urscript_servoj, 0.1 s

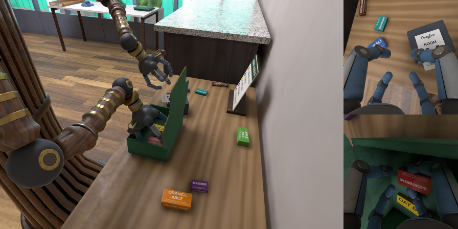R joints 54 37 -122 113 -4 -93 -43, 538 -83 832, 53 -19 -83, -33 86 -40, 57, tips 0 -37 176, 39 -4 177, -4 39 177, -33 0 175. L joints 73 71 -133 131 4 -70 -154, 560 286 932, 64 6 -77, 42 -87 27, 69, tips 0 44 179, 44 0 179, 0 -45 179, -45 0 179. Torso joints 487. Base. Camera 538 -733 1465, 6 80 -60, 100 -4 3
servoj([0.9508, 0.6414, -2.1317, 1.9761, -0.0675, -1.6264, -0.7539]) # right
rq_move(181) # right
set_thumb([0.000, -0.037, 0.176]) # right
set_index([0.039, -0.004, 0.177]) # right
set_middle([-0.004, 0.039, 0.177]) # right
set_ring([-0.033, 0.000, 0.175]) # right
servoj([1.2761, 1.2399, -2.3251, 2.2878, 0.0680, -1.2222, -2.6813]) # left
rq_move(165) # left
set_thumb([0.000, 0.044, 0.179]) # left
set_index([0.044, 0.000, 0.179]) # left
set_middle([0.000, -0.045, 0.179]) # left
set_ring([-0.045, 0.000, 0.179]) # left
set_torso([0.487])
set_base([0.000, 0.000, 0.0000])

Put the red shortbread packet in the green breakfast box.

servoj([0.9524, 0.6443, -2.1277, 1.9779, -0.0616, -1.6229, -0.7572]) # right
rq_move(166) # right
set_thumb([0.000, -0.047, 0.179]) # right
set_index([0.046, 0.000, 0.179]) # right
set_middle([0.000, 0.046, 0.178]) # right
set_ring([-0.046, 0.000, 0.178]) # right
set_thumb([0.000, 0.044, 0.178]) # left
set_ring([-0.045, -0.001, 0.179]) # left
set_base([0.000, 0.000, -0.0001])
